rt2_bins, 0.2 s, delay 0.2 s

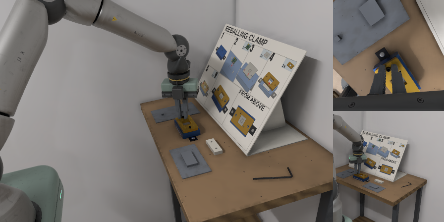R 537 280 41, 0 0 -100, 88 -48 0, 10. Camera 332 -482 482, 17 86 -47, 96 -25 -11

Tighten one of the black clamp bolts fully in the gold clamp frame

0 128 128 129 128 128 130 203
